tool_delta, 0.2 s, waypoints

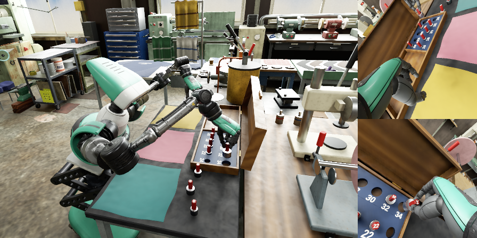R 168 494 701, -1 100 0, 97 1 -23, 2, tips 15 34 124, 16 57 125, 6 45 63, -10 43 56, -22 42 51. L 53 495 1110, -1 100 -1, -59 0 81, 25, tips 15 -19 125, 15 -75 125, 7 -44 74, -10 -40 66, -21 -39 59. Base. Camera 606, -2 47 88, 100 3 0

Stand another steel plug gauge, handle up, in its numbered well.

R501502516499500500498t502518494i503484493m500499500r500499500l501499501 L500500499500500500501t500501500i500500500m500500500r500500500l501500499 B500500500
